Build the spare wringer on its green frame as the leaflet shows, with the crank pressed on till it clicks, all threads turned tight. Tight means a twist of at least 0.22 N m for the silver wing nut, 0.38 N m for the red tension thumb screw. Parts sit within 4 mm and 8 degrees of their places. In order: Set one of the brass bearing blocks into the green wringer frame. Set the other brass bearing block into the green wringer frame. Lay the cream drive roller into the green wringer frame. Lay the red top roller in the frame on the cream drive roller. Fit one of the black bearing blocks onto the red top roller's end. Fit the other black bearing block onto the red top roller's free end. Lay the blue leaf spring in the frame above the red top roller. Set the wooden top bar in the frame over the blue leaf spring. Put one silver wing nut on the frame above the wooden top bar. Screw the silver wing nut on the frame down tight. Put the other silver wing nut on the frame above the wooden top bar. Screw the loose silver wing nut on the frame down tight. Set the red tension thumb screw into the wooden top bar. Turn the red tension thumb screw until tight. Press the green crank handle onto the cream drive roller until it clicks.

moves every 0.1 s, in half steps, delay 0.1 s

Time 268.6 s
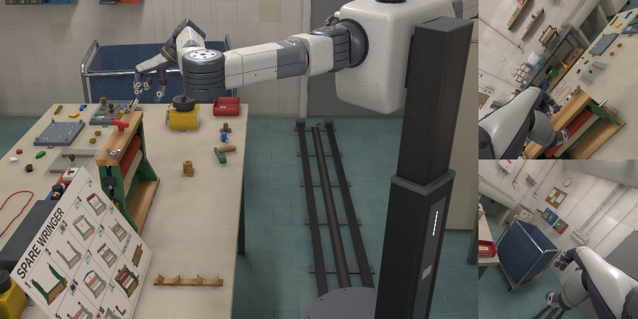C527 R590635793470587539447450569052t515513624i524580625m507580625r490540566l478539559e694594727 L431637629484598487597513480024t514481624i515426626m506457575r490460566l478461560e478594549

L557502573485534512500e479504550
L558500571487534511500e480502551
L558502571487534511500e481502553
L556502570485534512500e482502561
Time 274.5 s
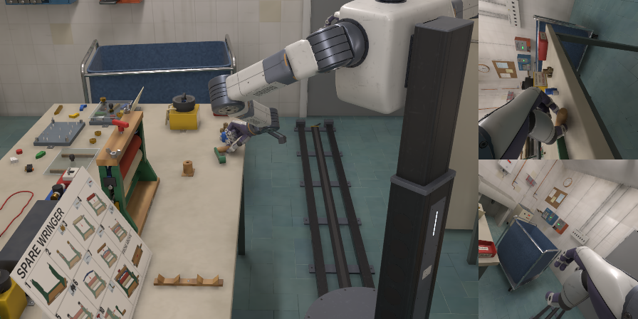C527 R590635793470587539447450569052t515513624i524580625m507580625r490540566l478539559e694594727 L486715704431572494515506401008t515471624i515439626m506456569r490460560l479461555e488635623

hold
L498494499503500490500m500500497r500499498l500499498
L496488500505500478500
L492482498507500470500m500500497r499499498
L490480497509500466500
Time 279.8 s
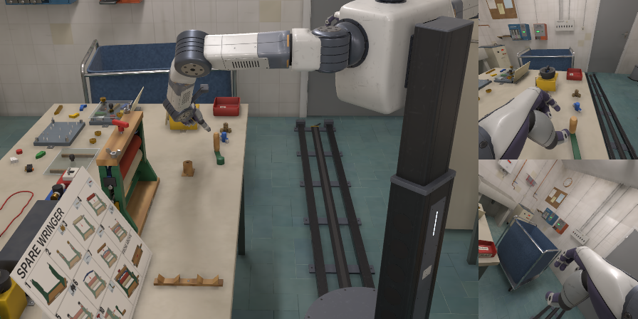C527 R590636793469587539447450569052t515513624i524580625m507580625r490540566l478539559e694594727 L465684689547580536542515411025t515481624i515425626m506457574r490460566l478461560e469595593

L450426431496474529500
L450424431498474530500
L450426431499476529500
L450428431499476529500
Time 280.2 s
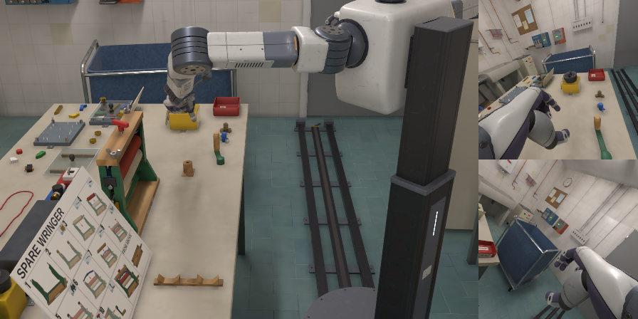C527 R590636793469587539447450569052t515513624i524580625m507580625r490540566l478539559e694594727 L455670677525588540552522418025t515481624i515425626m506457574r490460566l478461560e471588569

L449428433498476530500e535512403
L451428434498474530500e538528409
L450430431496474529500e537528420
L451428434496476529500
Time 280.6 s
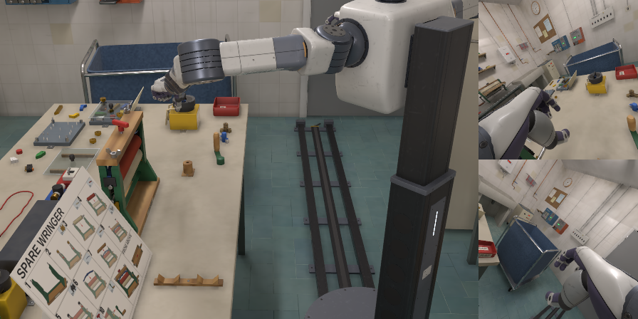C527 R590635793469587539447450569052t515513624i524580625m507580625r490540566l478539559e694594727 L442653661495591541561535429025t515481624i515425626m506457574r490460566l478461560e478589549

L452432437497476528500
L456440446498478526500
L466452457499484520500
L478470473500490513500
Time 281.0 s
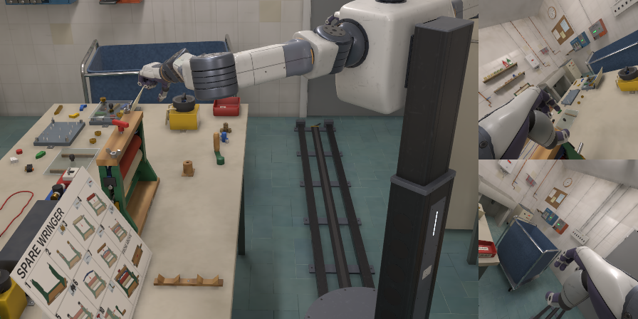C527 R590635793469587539447450569052t515513624i524580625m507580625r490540566l478539559e694594727 L433640649473589536564545438025t515481624i515425626m506457574r490460566l478461560e485593537

L489486487
hold
hold
hold
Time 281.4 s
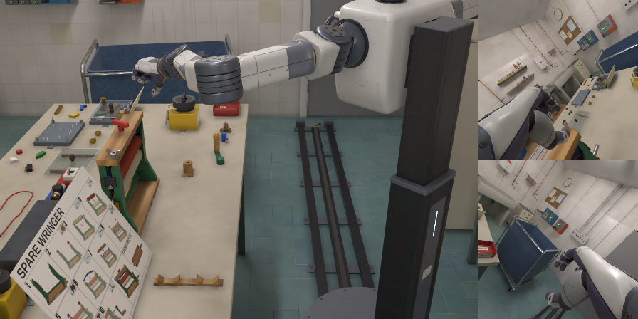C527 R590635793470587539447450569052t515513624i524580625m507580625r490540566l478539559e694594727 L428635643463587534564550442025t515481624i515425626m506457574r490460566l478461560e487593534

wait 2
B500500503
B500500510
B500500520
B500500530
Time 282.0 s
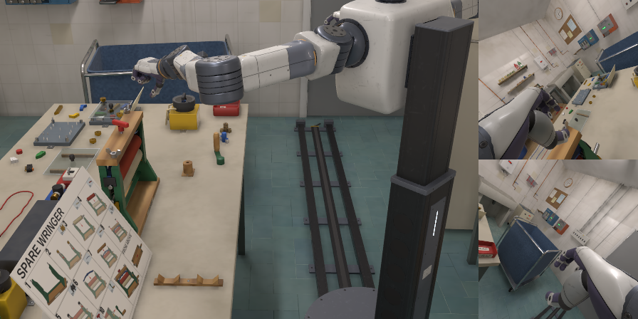C527 R588636793469587539446450568052t515513624i524580625m507580625r490540566l478539559e693594728 L428635642463587533565550442025t515481624i515425626m506457574r490460566l478461560e488593533

B500500539
B500500547
B500500554
B500500561
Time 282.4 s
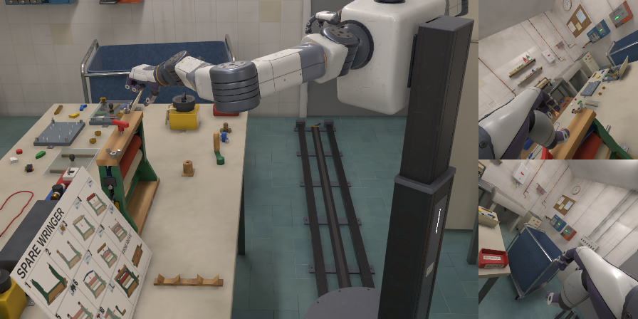C527 R568636790465587535439450561052t515513624i524580625m507580625r490540566l478539559e679594737 L426635621459587529571550450025t515481624i515425626m506457574r490460566l478461560e498593520

B500500568
B500500573
B500500576
B500500579
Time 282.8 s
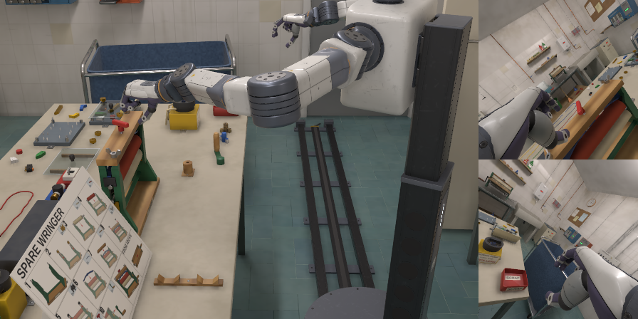C527 R534636779459587527428451548052t515513624i524580625m507580625r490540566l478539559e654594749 L428635585454587520579550465025t515481624i515425626m506457574r490460566l478461560e518593501

B500500580
B500500583
B500500581
B500500579
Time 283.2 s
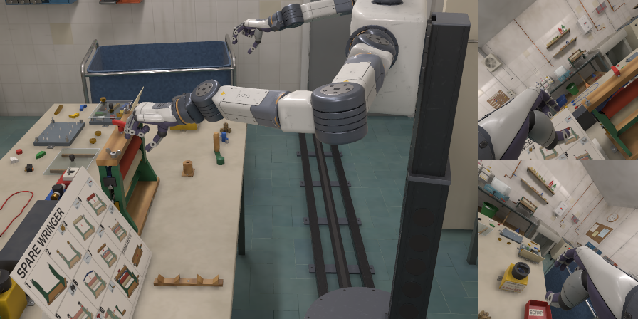C527 R496636756453587517418451529052t515513624i524580625m507580625r490540566l478539559e620594756 L440635543451587509585550485025t515481624i515425626m506457574r490460566l478461560e548593483

B500500577
B500500574
B500500568
B500500563
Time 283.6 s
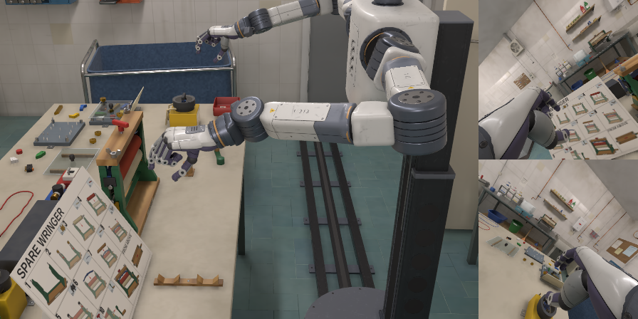C527 R466635727451587505414451510052t515513624i524580625m507580625r490540566l478539559e586594755 L461635507450587497586550505025t515481624i515425626m506457574r490460566l478461560e580593473

B500500556
B500500548
B500500540
B500500531
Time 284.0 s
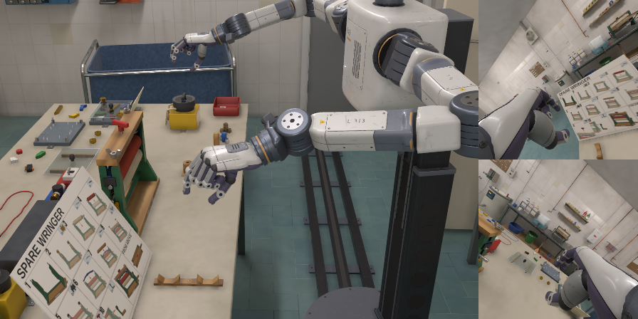C527 R449635701451587497413451495052t515513624i524580625m507580625r490540566l478539559e563594749 L481635483451587489584550520025t515481624i515425626m506457574r490460566l478461560e604593470

B500500522
B500500512
hold
hold
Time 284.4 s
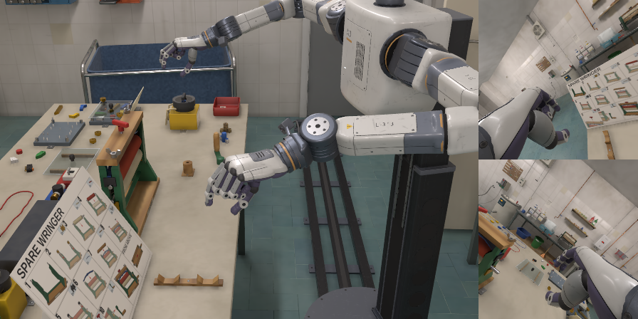C527 R443635690451587494414450489052t515513624i524580625m507580625r490540566l478539559e553594746 L491635475452587486583550526025t515481624i515425626m506457574r490460566l478461560e614593470

hold
hold
hold
R505520491493506492500t500504500i500496500m500496500
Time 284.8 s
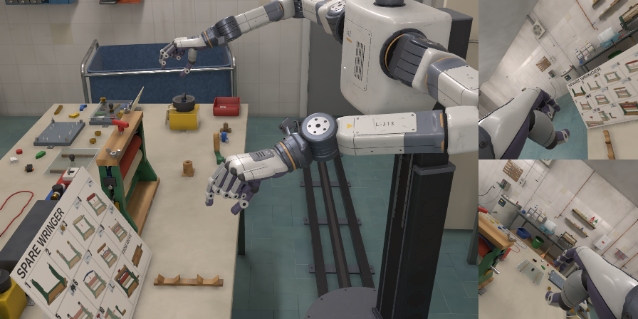C527 R443635690451587494414450489052t515513624i524580625m507580625r490540566l478539559e553594746 L490635475452587485583550526025t515481624i515425626m506457574r490460566l478461560e614593470

R508540484485514485500t500505500i500498500m500498500l501500500
R510558476482520479500t500503500i500497500m500497500
R509562473480522478500t500507499i500497500m500497499r500500499
R512568472479522475500t499500500i500500501m499500500r499500500
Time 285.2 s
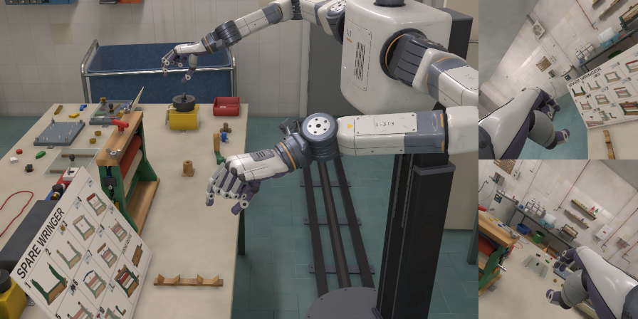C527 R445642687458590490409458500045t515517624i524577625m507578625r490540566l479539559e550596745 L491635475452587485583550526025t515481624i515425626m506457574r490460566l478461560e614593470

R513568475477522475500i500500501m500500501
R516566474479524475500i500501500m500500501
R520566474481526476500t500499500
R522566475483528476500r501500500
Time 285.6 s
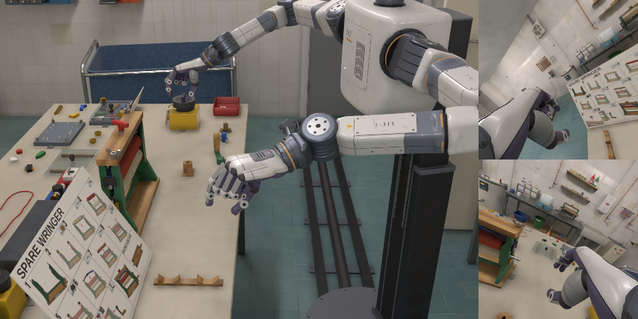C527 R448657681472594481405476520044t515518624i524576626m506577626r490540566l479539559e544601742 L490635475452587485583550526025t515481624i515425626m506457574r490460566l478461560e614593470

R524564476483528476500
R527564478486530475500
R531562480490530477500
R533560481491530477500
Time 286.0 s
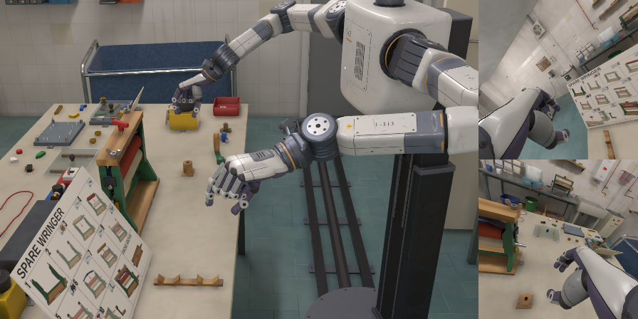C527 R453668677482595475408493539044t515518624i524577625m506576626r490540566l479539559e538606739 L490635475452587485583550526025t515481624i515425626m506457574r490460566l478461560e614593470

R533560484493532478500
R535556484496534478500e473522479
R540556489499534479500
R539550493503534481500
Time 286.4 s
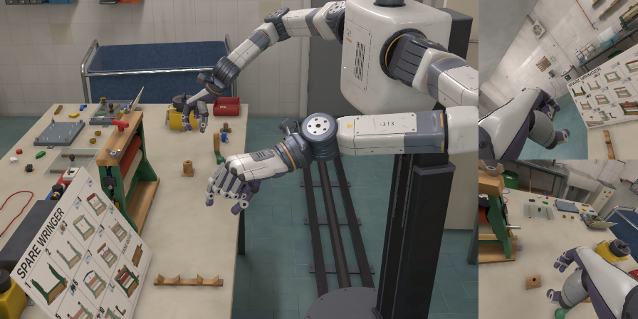C527 R460681673492596472420510559044t515518624i524577625m506576626r491540566l479539559e533612735 L490635475452587485583550526025t515481624i515425626m506457574r490460566l478461560e614593470

R542548497507536483500
R545544501510536485500
R544540503511536488500
R544534507514536490500
